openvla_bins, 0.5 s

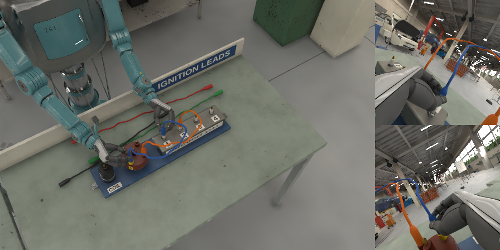R -235 122 1395, 97 14 22, 5 73 -68, 9, tips 14 35 124, 22 59 126, 3 57 124. L -99 15 1484, -2 97 -26, -100 0 6, 9, tips 17 -34 124, 21 -59 125, 6 -58 125. Base. Camera 1390, 2 -54 -84

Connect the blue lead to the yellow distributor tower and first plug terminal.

125 131 138 127 128 128 0 128 128 128 127 130 130 128 127 127 125 134 137 128 128 128 0 129 128 128 128 127 128 128 128 128 128 128 128
